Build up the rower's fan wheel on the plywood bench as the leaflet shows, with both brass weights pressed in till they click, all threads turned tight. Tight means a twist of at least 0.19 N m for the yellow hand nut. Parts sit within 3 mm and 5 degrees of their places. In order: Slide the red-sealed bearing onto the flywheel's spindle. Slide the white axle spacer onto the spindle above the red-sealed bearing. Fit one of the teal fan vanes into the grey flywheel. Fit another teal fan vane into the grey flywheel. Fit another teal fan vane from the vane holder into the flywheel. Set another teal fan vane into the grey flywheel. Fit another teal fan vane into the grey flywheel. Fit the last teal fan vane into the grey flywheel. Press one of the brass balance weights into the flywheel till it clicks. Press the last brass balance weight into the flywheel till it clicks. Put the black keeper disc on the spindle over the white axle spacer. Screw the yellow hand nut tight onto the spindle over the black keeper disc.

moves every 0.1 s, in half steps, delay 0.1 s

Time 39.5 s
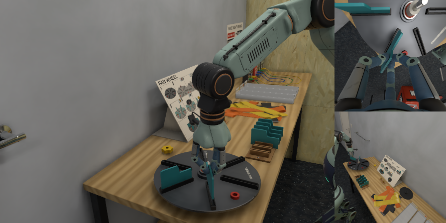C520 R523602406501600509600500497000t500489646i506504645m496504645e595503435

R500502502498500500500
R500500500
hold
R500502500
hold
hold
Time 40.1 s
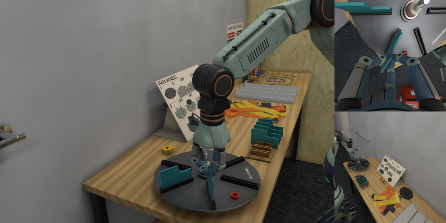C520 R523603406500600508600500497000t500489646i506504645m496504645e595504435

hold
R504504501500504502500
R506508501501506504500
R504510501501504504500
R500512500
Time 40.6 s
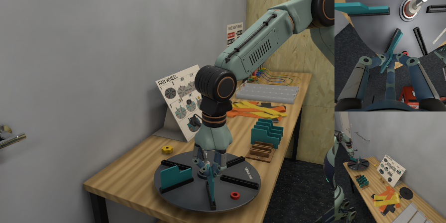C520 R524604406499600509600502494000t500489646i506504645m496504645e596503435

R500514500
R500514498
R499510496
R499506494
hold
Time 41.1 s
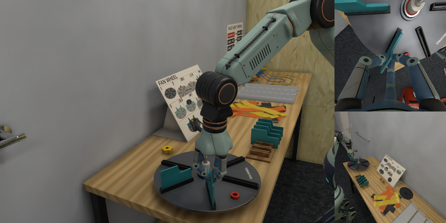C520 R524608406498600509600502494000t500489646i506504645m496504645e595504435

R500500498498500500500
R500502502494500501500
R501504506490500500500
R500506508490500500500
R500508508492500500500
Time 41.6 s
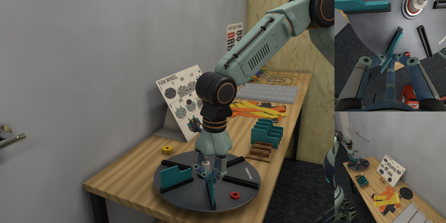C520 R524609406498600504600502493000t500489646i506504645m496504645e595503436

R499508506494500501500
R501508504
hold
R500502500
hold
